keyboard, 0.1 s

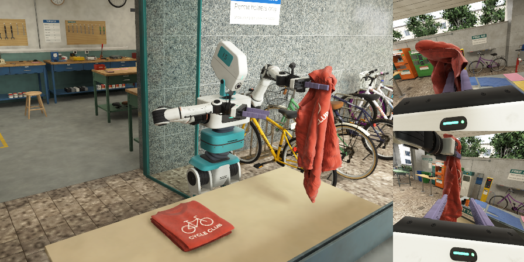R 357 434 1674, 93 5 -37, -37 0 -93, 70. L 621 274 1599, 64 0 -77, -77 1 -64, 10. Base. Camera 1741, 1 30 95, 100 -2 0

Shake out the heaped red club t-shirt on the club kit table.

R> d13 f16 w9 q1 L> d11 w3 q3 x5
